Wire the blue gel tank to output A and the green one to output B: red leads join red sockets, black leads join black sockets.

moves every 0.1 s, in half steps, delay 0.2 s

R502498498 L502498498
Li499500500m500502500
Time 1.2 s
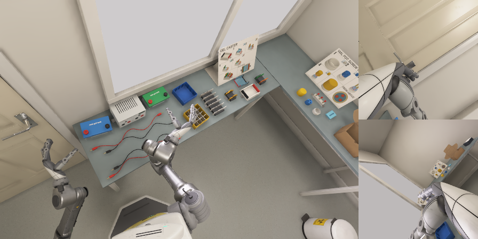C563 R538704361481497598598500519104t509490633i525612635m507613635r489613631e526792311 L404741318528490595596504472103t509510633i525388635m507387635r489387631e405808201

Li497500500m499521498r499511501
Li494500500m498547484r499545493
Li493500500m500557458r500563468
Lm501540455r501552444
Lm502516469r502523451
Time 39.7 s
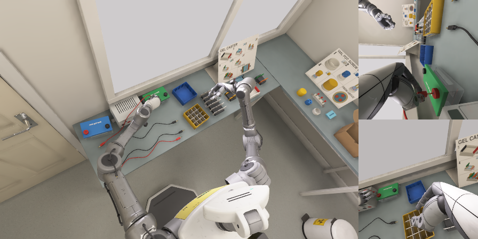C563 R595750411441570460487541590010t515532634i516569635m507547580r489543572e658756341 L504781415473563573411512457000t517461633i518439635m507452568r489453560e463726291

Lt506464482
Lt506464482
Lt506464482
Lt506464482
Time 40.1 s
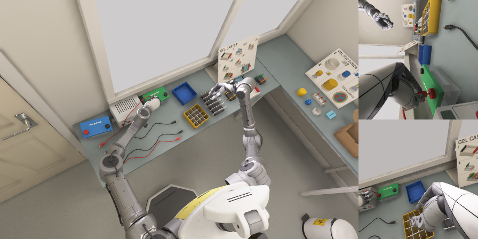C563 R595750411441570460487541590010t515532634i516569635m507547580r489543572e658756341 L504784415473563573411512457000t517461633i518439635m507452568r489453560e464729291

L500502496t507460478i508538476
L500508496t507459477i508539475
L500512498t507459477
L500512498t507459477i509540475
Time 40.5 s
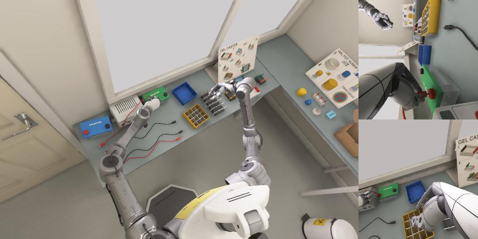C563 R595750411441570460487541590010t515532634i516569635m507547580r489543572e658756341 L504784415473563573411512457000t517461633i518439635m507451568r489453560e464729291

L500512498t507459478
L500512498t507460478
L500512498t507460478
L500510498t507460478
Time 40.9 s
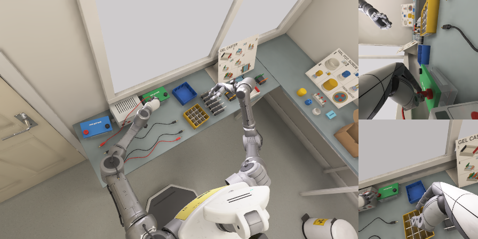C563 R595750411441570460487541590010t515532634i516569635m507547580r489543572e658756341 L504786415473562573411512456000t517461633i517439635m507451568r489453560e466731291

L500512498t507460478
Lt507460478
L500514498t506460478
Lt505460478i509541474
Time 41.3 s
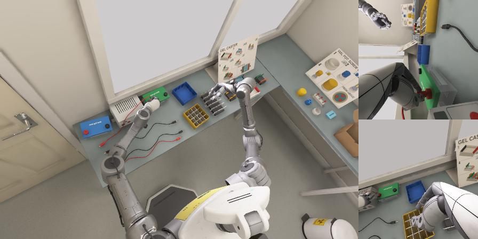C563 R595750411441570460487541590010t515532634i516569635m507547580r489543572e658756341 L504786415473562573411512456000t517461633i517439635m507452568r489453560e466732290

L500516498t505460478
Lt505460478
Lt505460478
Lt505460478
Lt505460478
L500508498t502478491i504523490
L500498498t500501500i500501500
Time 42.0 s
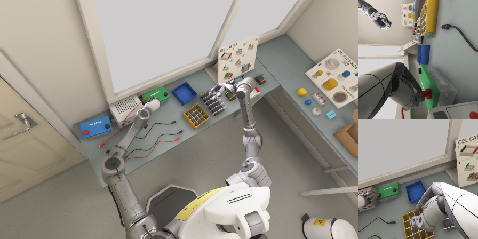C563 R595750411441570460487541590010t515532634i516569635m507547580r489543572e658756341 L504786415473562573411512456000t517461633i517439635m507451568r489453560e467733290

L500492498i499500500
L500490498i498499500
Lt500499499
L500492496t500500499i500499499
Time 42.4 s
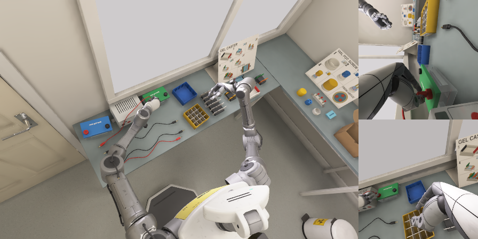C563 R595750412441570460487541590010t515532634i516569635m507547580r489543572e658757342 L504786415473563573411512456003t516464634i517437636m507452568r489453560e466731291

L500492496t499503499i499495499m500500501
Lt499504500i499494499m500499504r500502505
Lt499504501i499495500m500500505r500503507
Lt500502501m500501508r500502508
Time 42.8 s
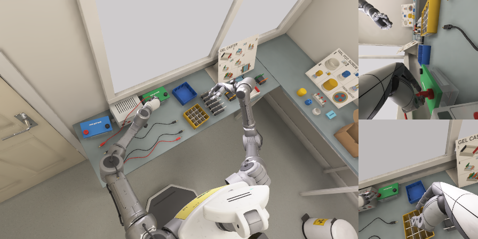C563 R595750411441570460487541590010t515532634i516569635m507547580r489543572e658756341 L504785415473563573411512457006t516465633i517434635m507452569r489454560e465730291

Lt500500501i500500501r500501506
L503490488m500499504
L509478473500500498500i500501500m499500502r500500502
L517466456497494492500m499500502
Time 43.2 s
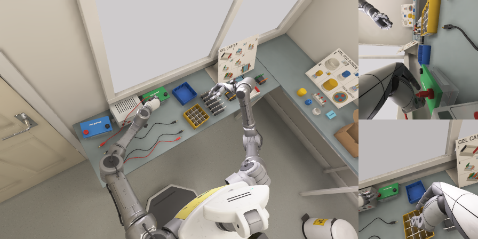C563 R595750411441570460487541590010t515532634i516569635m507547580r489543572e658756341 L504785415473563573411512457010t515468634i516430636m507452577r489457570e465730291

L525462444492486481500
L531470445489480471500m500501502e470452497
L529484457484474462500e484476496
L526492467483470458500e494500495
